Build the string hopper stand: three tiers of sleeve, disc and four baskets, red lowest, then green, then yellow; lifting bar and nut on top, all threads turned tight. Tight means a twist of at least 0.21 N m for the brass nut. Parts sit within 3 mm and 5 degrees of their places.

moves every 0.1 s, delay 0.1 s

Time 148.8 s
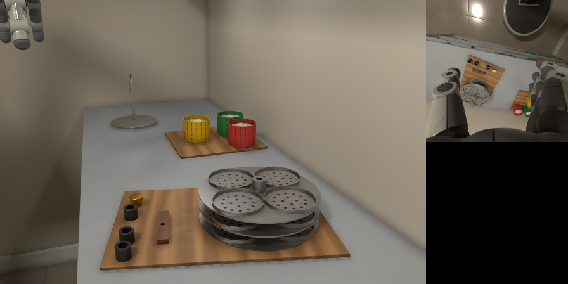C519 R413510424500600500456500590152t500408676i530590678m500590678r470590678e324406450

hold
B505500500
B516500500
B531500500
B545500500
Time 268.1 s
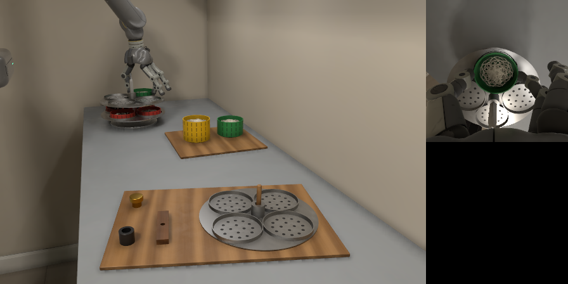C519 R425577636504599512594500467091t500440676i530608669m500554678r470607669e385450557

Rt500498500m500502500
Rt500497500m500503500
Rt500495500m500504500
R500499499t500494500i500505497m500507500r500505497
R500497499t500497500i500510494r500510494
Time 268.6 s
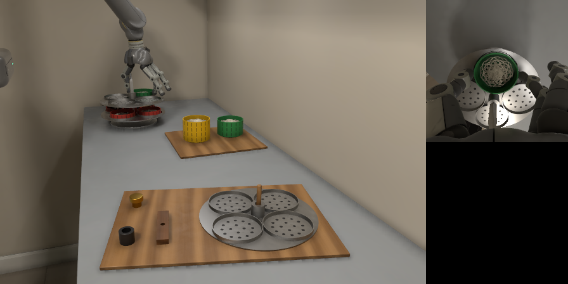C519 R425577636504599512594500467098t500437676i530608669m500558678r470607669e385450558

R501493499i500512492r500513491
R506488496500502500500i500510492r500510492
R514484491501506500500i500506495r500508494
R527484483501511500500i500504496r500505496
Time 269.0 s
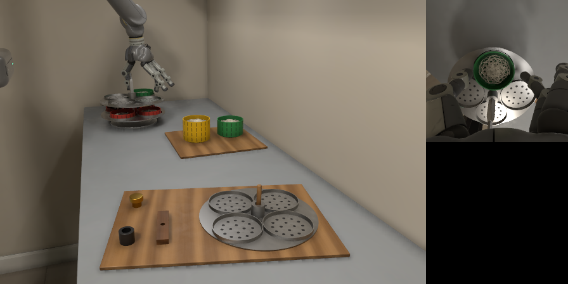C519 R427573635505599512594500465104t500435676i530621660m500562678r470620660e384448556

R537487476501515500500
R542493473501517500500i500502499
R543497472501517499500r500503497e514498488
R543500472500517499500
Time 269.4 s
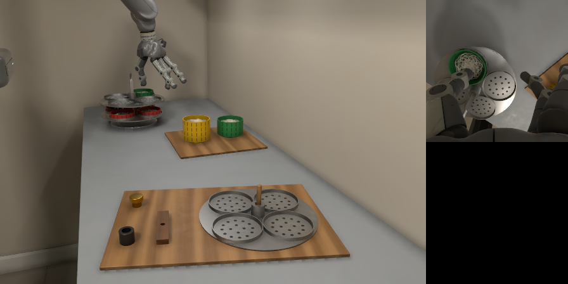C519 R443569624508599513583500444104t500435676i530624657m500562678r470621660e388444551

R543502471500517500500
R543504471499518500500
R543506471499518500500
R543507471500517500500
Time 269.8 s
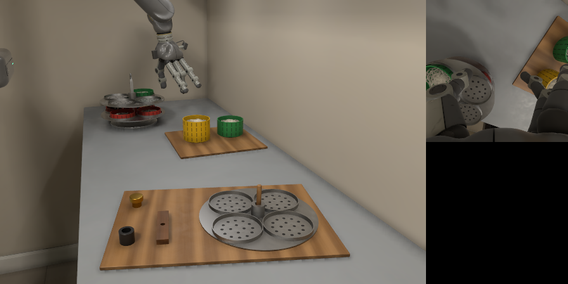C519 R462570611511599509565500424104t500435676i530625657m500562678r470622659e394446548

R543507470500517500500
R542508470499517501500
R542508471499517501500
R542509471500518500500
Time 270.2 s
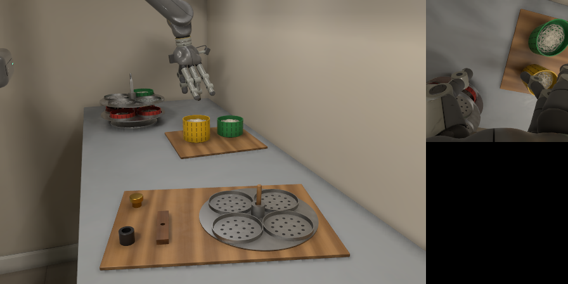C519 R481573598512599505542500409104t500435676i530625657m500562678r470622659e403453545

R542508471500518500500
R541508470500517500500
R542510471500517500500
R540512473500517500500
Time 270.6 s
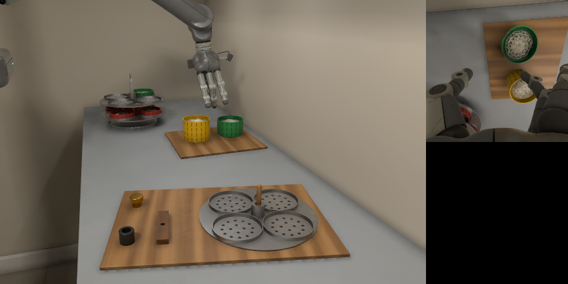C519 R500577584512599502516500401104t500435676i530625657m500562678r470622659e412464542

R537512476500516499500
R528511483500512499500
R518510490500507499500
R508506496500503499500
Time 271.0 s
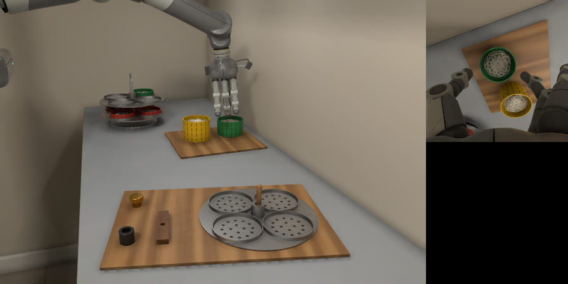C519 R514582575512599499494500400104t500435676i530625657m500562678r470622659e420479538

R503502499
R500500500
hold
hold
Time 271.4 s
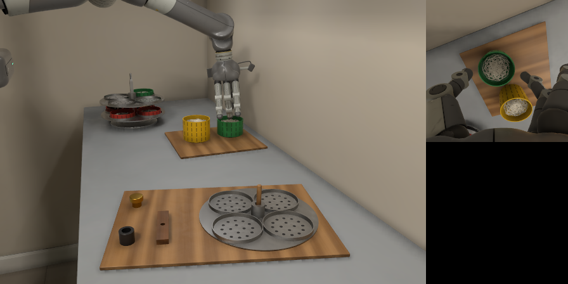C519 R516583574512599499493500400104t500435676i530625657m500562678r470622659e421483537

hold
hold
R500508500
R500517500
R500519500500500501500
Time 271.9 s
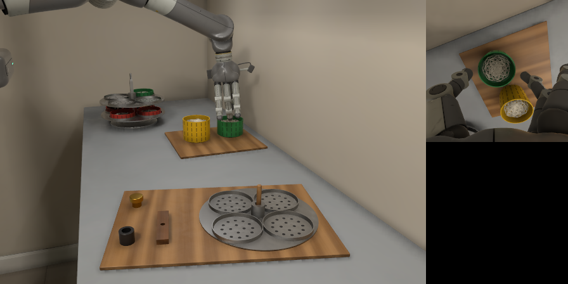C519 R515586574512599499493500400104t500435676i530625657m500562678r470622659e421483538

R500514500
R500508499
R500502500
hold
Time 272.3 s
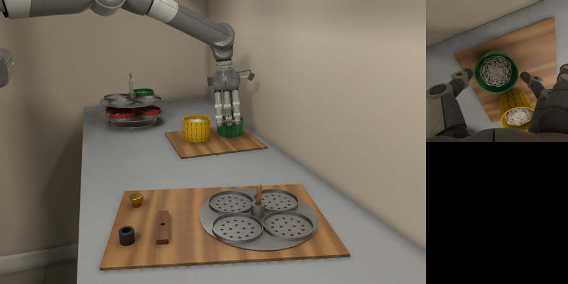C519 R515591574512599499493500400104t500435676i530625657m500562678r470622659e422489537

hold
R500500500t500504500m500496500r500503498
R500501500t500505500m500495500
Rm500495500
Rt500503500m500495500
Rt500502500m500495500
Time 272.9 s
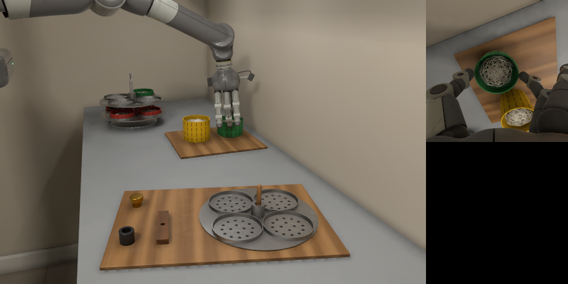C519 R515592574512599499493500400096t500439676i530625657m500558678r470624657e422489537

Rt500502500m500495500
Rt500499500m500499500
Rt500502500i500498502m500496500r500498502
Rt500503500i500493506m500495500r500494505
R500499500t500504500m500494500r500493506
R500493500t500504500i500493506m500494500r500492506
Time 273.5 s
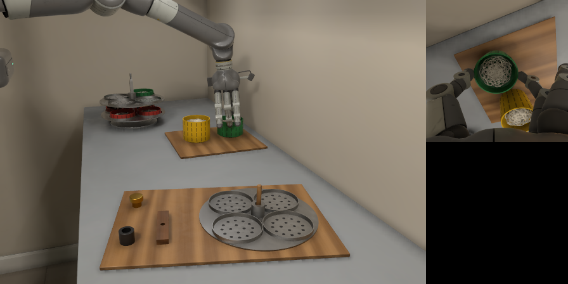C519 R515592574512599499493500400092t500439676i530621660m500554678r470621660e422489537

R499486501i500494505r500492506
R493479504500501499500t500504500r500492506
R485475509500502499500i500499501r500493505
R473476517500503500500
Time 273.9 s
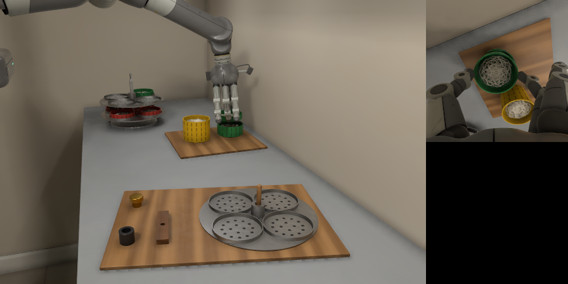C519 R513585576513599499492500400091t500440676i530615666m500554678r470612667e421483538

R462480523500504500500
R455485525499504500500e473463516
R453488524499504501500e472468514
R453491522500504501500
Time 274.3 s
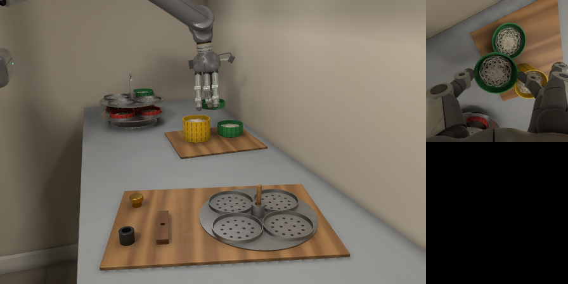C519 R496577586513599499486500401091t500440676i530615665m500554678r470609669e411466545

R453491522500504500500
R451491521499504500500
R451491520499503501500
R452492519500503501500
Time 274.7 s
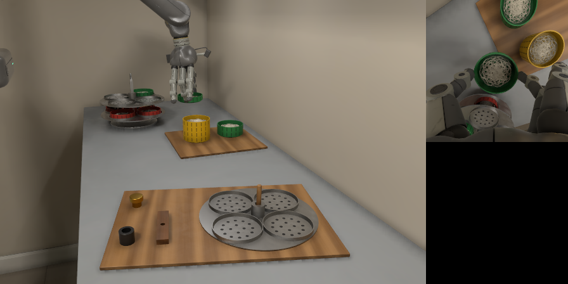C519 R475573596513599498480500402091t500440676i530615665m500554678r470609669e397454551

R452492519500504501500
R450491519500504501500
R450491518499504500500
R453494517499505500500
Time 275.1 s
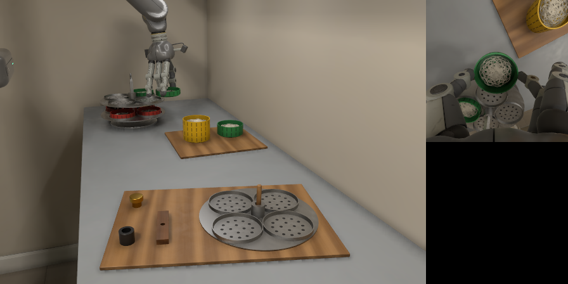C519 R453569604512599498474501403091t500440676i530615665m500554678r470609669e382445556

R457497517500505501500
R468502513500504501500
R479505509499503500500
R490505505
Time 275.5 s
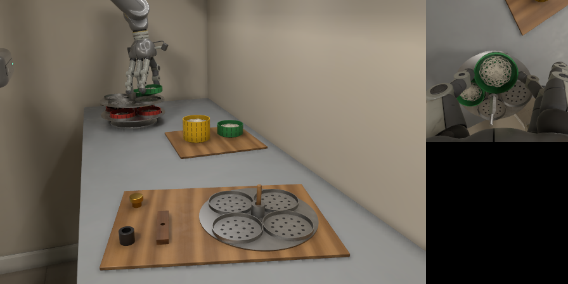C519 R437569611512599496468500405091t500440676i530615665m500554678r470609669e370442559

hold
hold
hold
hold
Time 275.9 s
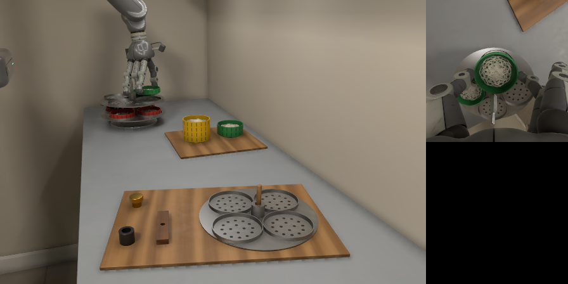C519 R435570612512599496467500406091t500440676i530615665m500554678r470609669e369442560

hold
hold
R500506499501500501500
R500513499
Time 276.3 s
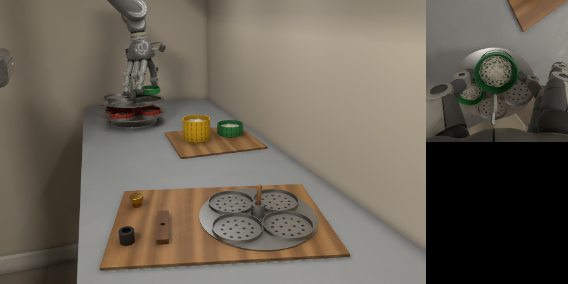C519 R435570612512599496467500406091t500440676i530615665m500554678r470609669e369442560

R500514500500500501500
R500511500
R500508500
R500506499
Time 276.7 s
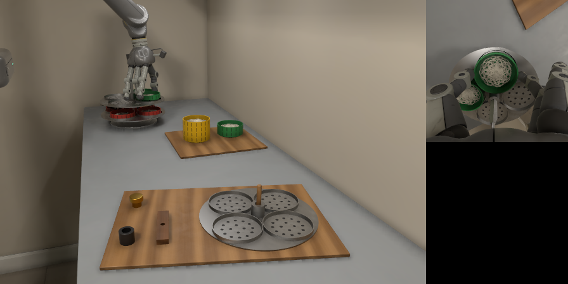C519 R435576612511599496467500406091t500440676i530615665m500554678r470609669e371445562

R500504499
hold
hold
R500499500
Rt500503500m500496500
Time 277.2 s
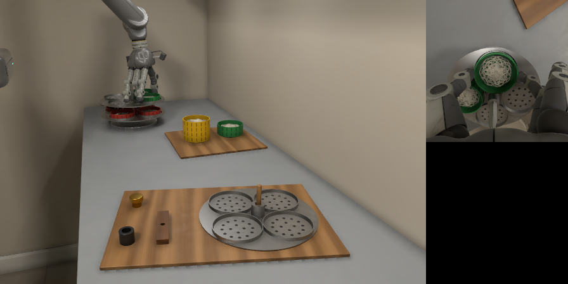C519 R435577612511599496467500406091t500440676i530615665m500554678r470609669e371446562

R500500500t500501500m500499500
Rt500499500m500501500
Rt500498500m500502500
Rt500496500m500503500
Rt500495500m500504500
Ri500504496m500507500r500508495
R500497500t500498500i500507494r500512492
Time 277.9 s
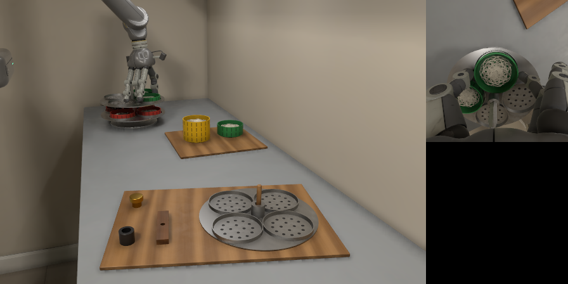C519 R435577612511599496467500406098t500437676i530615665m500558678r470609669e371446562

R502495499i500505496r500512491
R510493496i500509492
R521493491500498499500i500505496r500505496
R534497486500496499500i500505496r500503497
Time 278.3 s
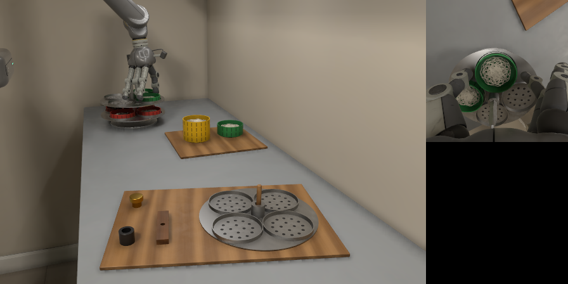C519 R437575611511599496467500406105t500435676i530619662m500563678r470621660e372446561

R543501483500495499500i500505496e529506491
R548502481500495499500i500503497r500503497
R549502480500495499500r500505496
R549502479500495499500
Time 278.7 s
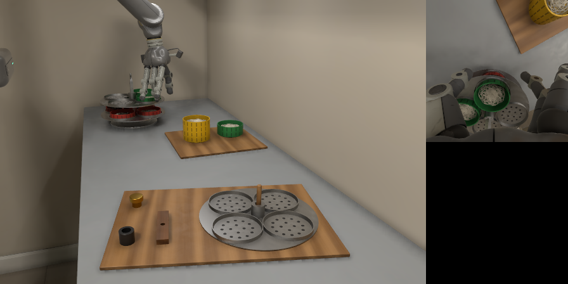C519 R454575604513599497474500403105t500435676i530624658m500563678r470621661e382448558

R549502479500495499500r500503497
R549502479500495499500
R548502478500495499500
R548503478500495499500
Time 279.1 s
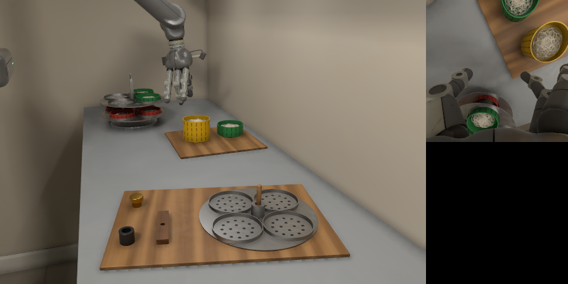C519 R476576594514599497482500402105t500435676i530625657m500563678r470625657e396454553

R548504478501495499500
R547508477501496499500
R546511477500496498500
R542516478500497498500
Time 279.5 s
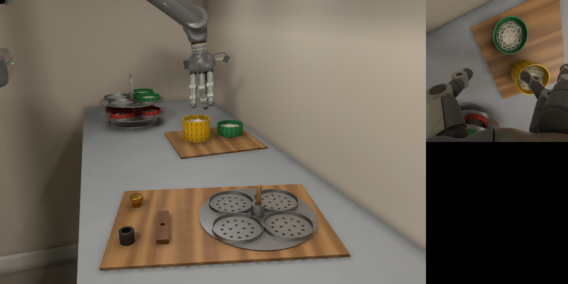C519 R497578584514599498489500401105t500435676i530625657m500563678r470625657e409464546

R536520480501498498500
R526519485
R517515491
R507508496
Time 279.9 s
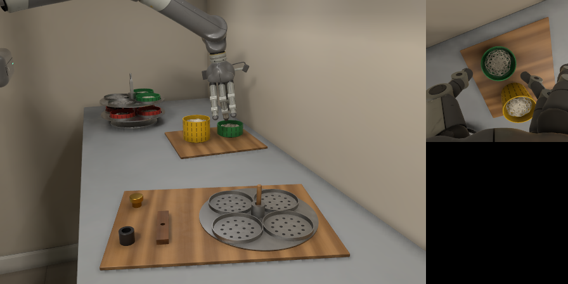C519 R513586575516599499493500400105t500435676i530625657m500563678r470625657e419478540

R501503499500500499500
hold
hold
hold
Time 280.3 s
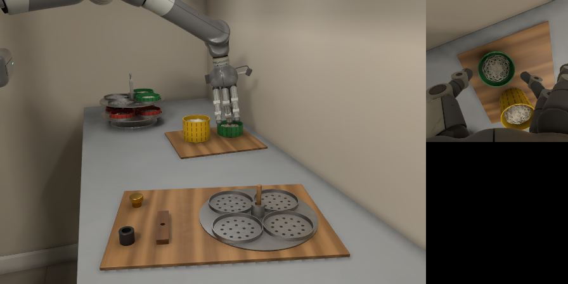C519 R515588574517599499493500400105t500435676i530625657m500563678r470625657e420481539

hold
hold
R500508500
R500517500
R500519500
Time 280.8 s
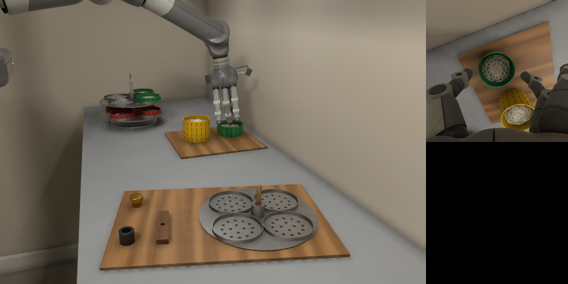C519 R515589574517599499493500400105t500435676i530625657m500563678r470625657e420482539

R500515500500500499500
R500508500
hold
hold
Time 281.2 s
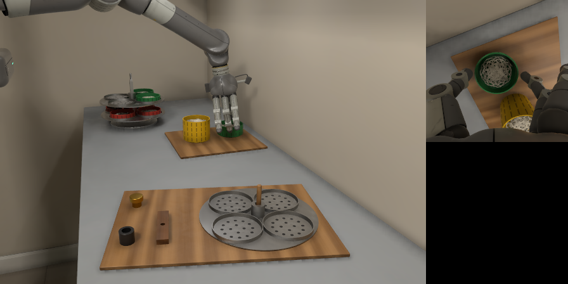C519 R515596574518598499493500400105t500435676i530625657m500563678r470625657e421486539

hold
R500500500t500505500m500495500
R500501500
Rm500495500
Rm500495500
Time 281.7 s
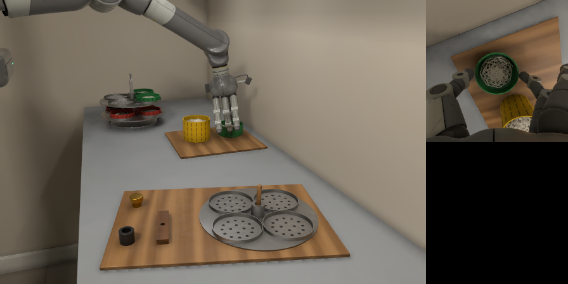C519 R515596574518598499493500400098t500438676i530625657m500559678r470625657e421486539

Rt500502500m500495500
Rt500502500m500495500
Rt500503500m500499500
Rt500501500i500498502m500496500r500498502
Rt500502500i500493506m500495500r500493506
R500499500t500503500m500493500
R500493500t500504500i500492506r500492506
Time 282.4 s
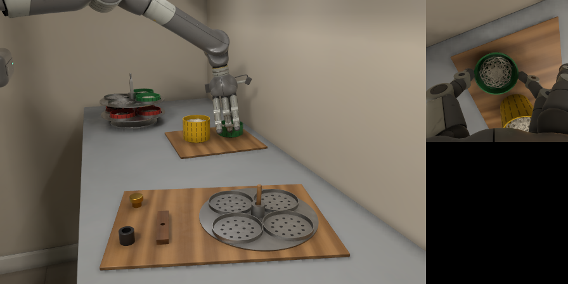C519 R515596574518598499493500400092t500440676i530623659m500555678r470623659e421486539

R499485500i500493506r500492506
R496476500i500493505r500492505
R492469502499500501500i500494504r500493505
R481463505i500500499
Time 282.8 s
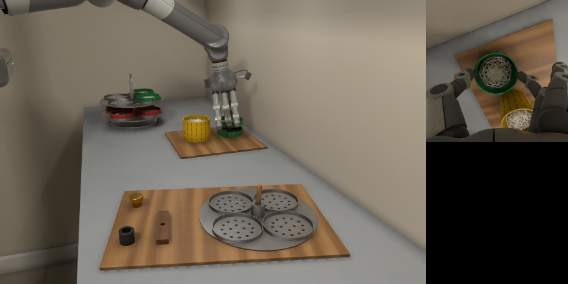C519 R515590574518598499493500400091t500440676i530615665m500554678r470613666e420481540

R469463507
R458468507500501500500e472447505
R452476507
R449483506
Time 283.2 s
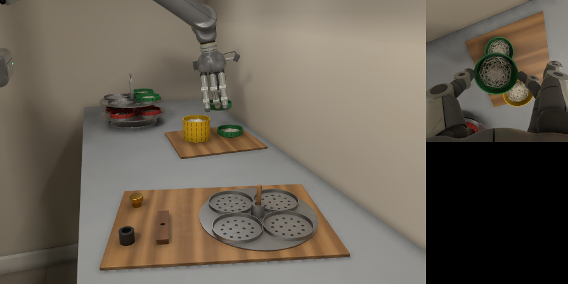C519 R502575577518598499492500400091t500440676i530609670m500554678r470609669e410461542

R447487506
R447489506499501501500
R447490506
R447492506
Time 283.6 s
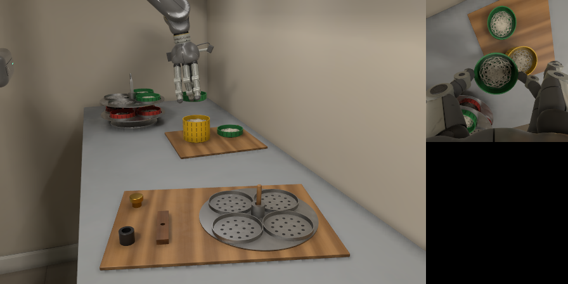C519 R479568580518598499491500400091t500440676i530609670m500554678r470609669e395443544

R447494505
R446495506500501501500
R446495507
R447495508
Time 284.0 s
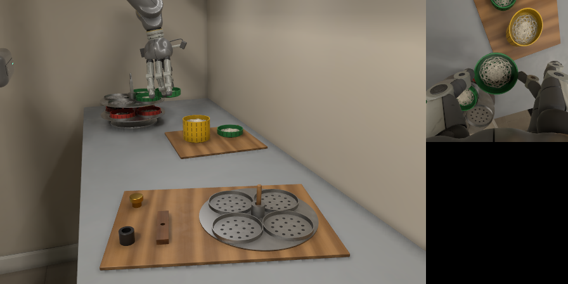C519 R455565583517598499490500400091t500440676i530609670m500554678r470609669e380432545

R447496509499501500500
R447497511e470488499
R448498512499501501500e472491499
R449499515e471494502
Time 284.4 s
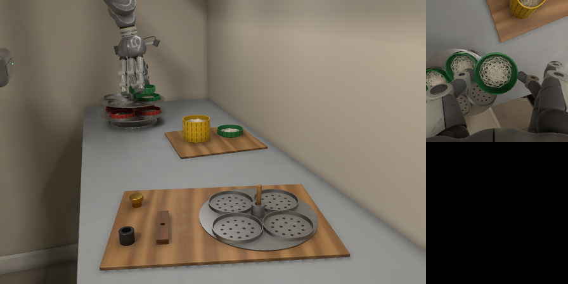C519 R431564587518598498489500401091t500440676i530609669m500554678r470609669e365425545

R449500519500502500500e471496504
R451501524500502500500e472500508
R455503529499502501500e475506512
R464506537500504501500
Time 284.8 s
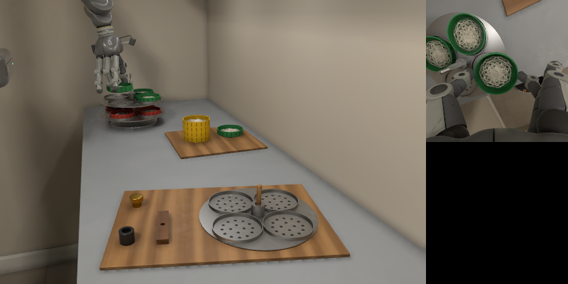C519 R409563596518598498487500401091t500440676i530609669m500554678r470609669e352423546

R474508543500505500500
R487510546500505500500
R499510545500505500500
R507509535501504501500
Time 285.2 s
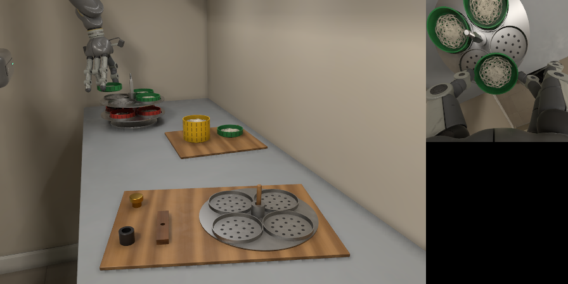C519 R397567614517598496480499402091t500440676i530609669m500554678r470609669e345432557

R509506523501503501500
R506502511
hold
hold
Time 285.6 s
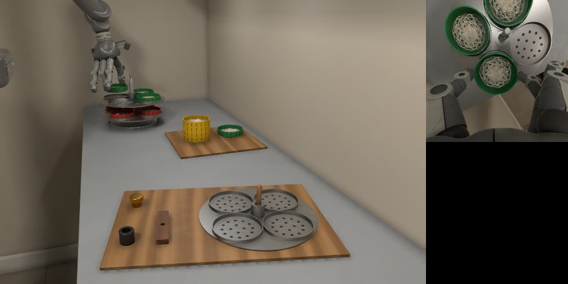C519 R400570626516599495475499403091t500440676i530609669m500554678r470609669e347440564

hold
hold
hold
R500506499501500499500
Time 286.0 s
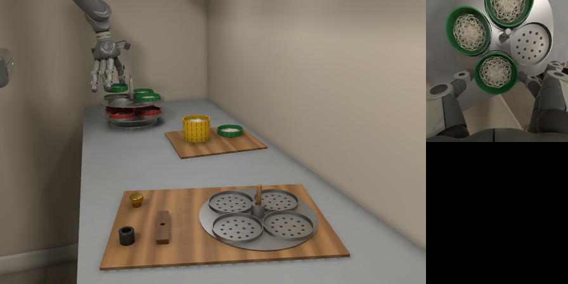C519 R400570626516599495475499403091t500440676i530609669m500554678r470609669e347440563

R500513499
R500514499500500499500
R501511499
R500508499
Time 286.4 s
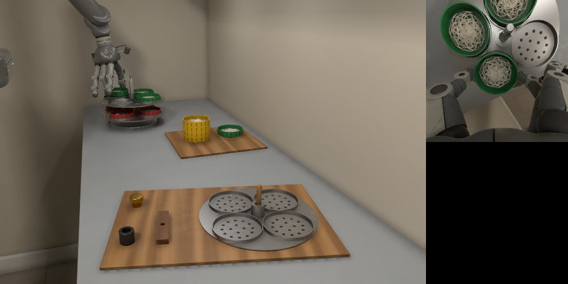C519 R400575625518598496475500403091t500440676i530609669m500554678r470609669e346442565

R500506499
R500504500
hold
hold
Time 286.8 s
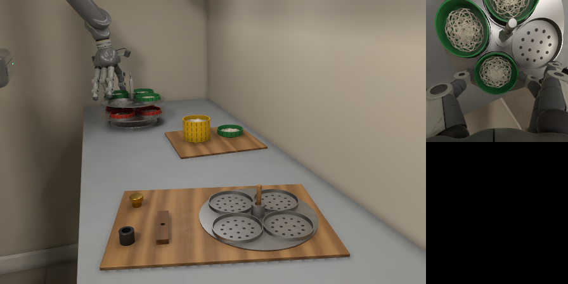C519 R400577625518598496475500403091t500440676i530609669m500554678r470609669e347444566

hold
Rt500502500i500503498m500497500
R500501500t500499500i500501500m500499500
Rt500498500m500502500
Rt500497500m500503500
Rt500496500i500499501m500504500
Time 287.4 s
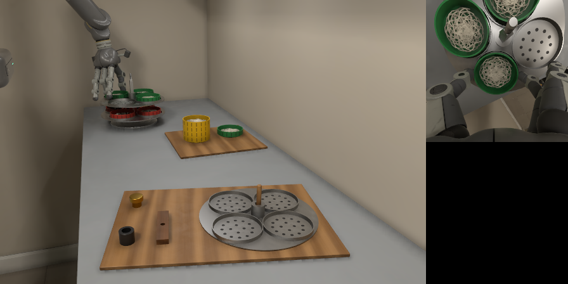C519 R400577625518598496475500403093t500439676i530609669m500555678r470609669e347444566

R500499499t500495500i500504497m500507500r500504497
R500497499t500497500i500509493r500510493
R501493499t500499500i500510492r500512491
R505486498500499500500i500511491r500511492
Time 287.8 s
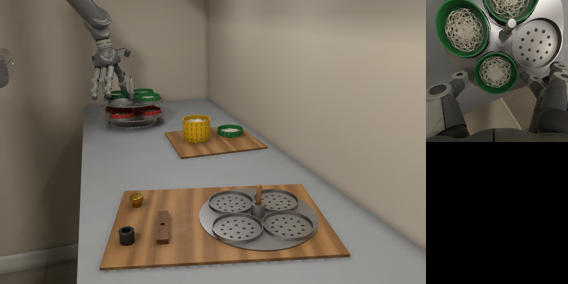C519 R400576625518598496475501403104t500435676i530614666m500562678r470615665e347444566

R512481497500498500500i500508494r500507494
R526481492500495500500r500504496
R539486487500492500500i500502498r500502498
R547492485500491500500
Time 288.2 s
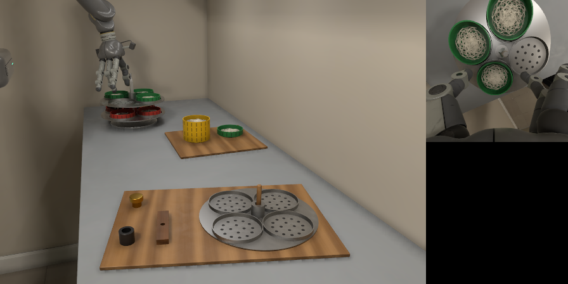C519 R408569623518598497481501402104t500435676i530623658m500563678r470623658e349440563

R548497484500491500500i500503497r500501499
R548501483500490500500e536500491
R548503482500490500500
R548504481500490500500
